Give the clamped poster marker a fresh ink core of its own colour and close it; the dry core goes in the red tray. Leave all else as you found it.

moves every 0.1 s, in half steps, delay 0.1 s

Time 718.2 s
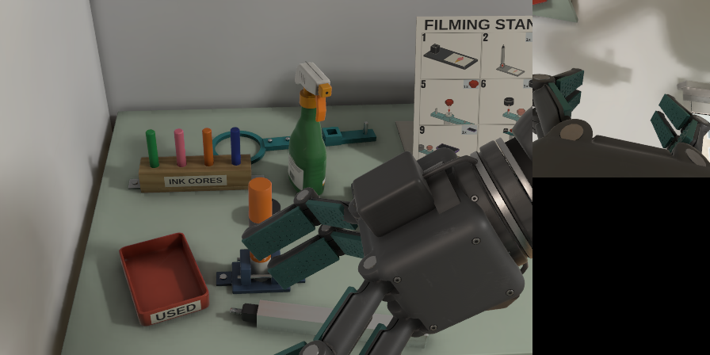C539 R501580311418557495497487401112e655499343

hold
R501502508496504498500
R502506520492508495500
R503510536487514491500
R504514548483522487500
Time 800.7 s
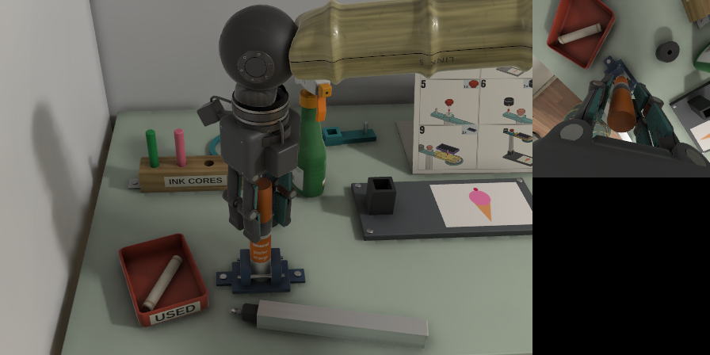C539 R501638401500600500573500568036e618565378

R500500500500474500500
R500500500
hold
hold
R500500500500522500486
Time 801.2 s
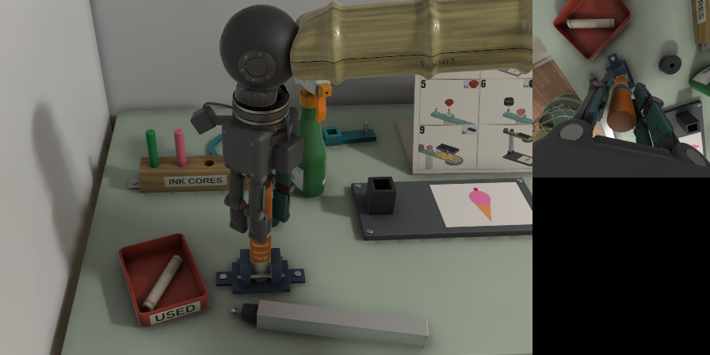C539 R501638401500600500560500580036e618566378

R500500500500546500500e496480494
R500500498500572500500e489454487
R500498500500594500500
R500498500498604500500
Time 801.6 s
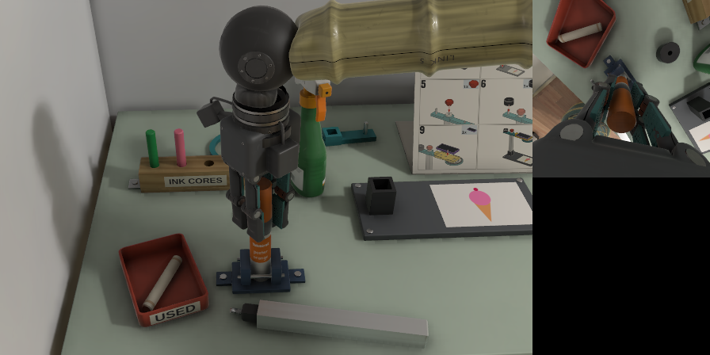C539 R501638401500600500587500550026e617559376

R500498500498606500495e491472489
R500498500500606500500
R500498500500606502500
R500498500500606502500
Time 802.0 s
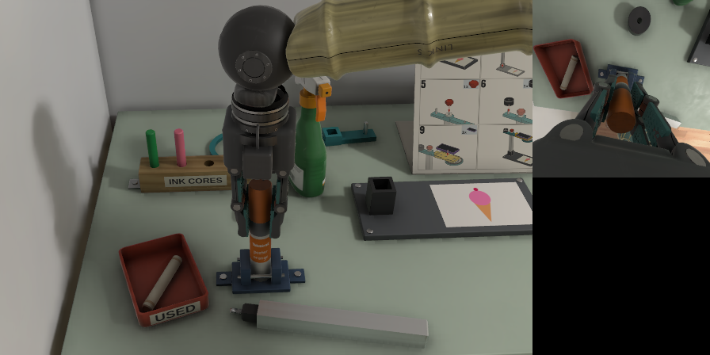C539 R501638401500600500596500473026e615554374

R500498500500606500500
R500498500500606500500
R500498500500606502500e489466485
R500500500500500500500
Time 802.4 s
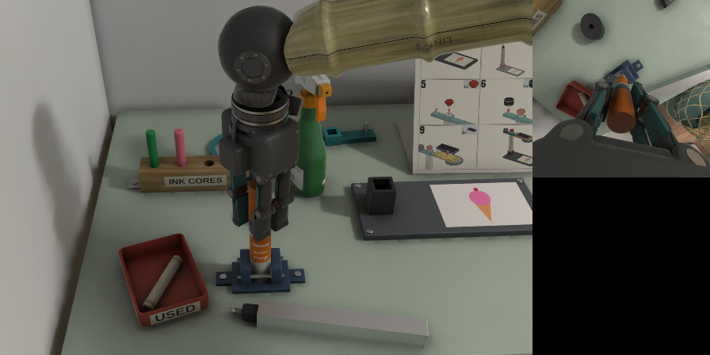C539 R501638401500600500550500414027e613548371

hold
hold
hold
hold
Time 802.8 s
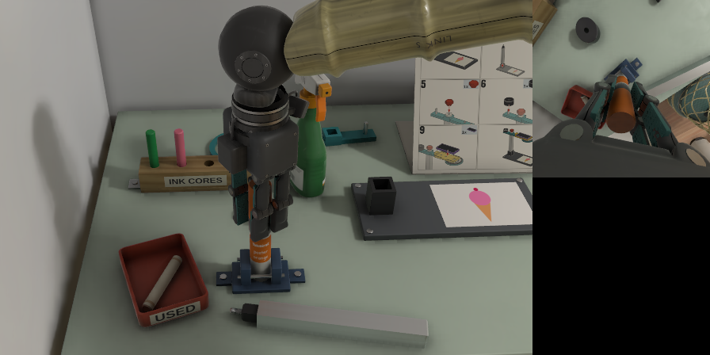C539 R501638401500600500557500418026e613549372

R500500500500502500500
R500500500500522500500
R500500500500544500500
R500500500500546500500
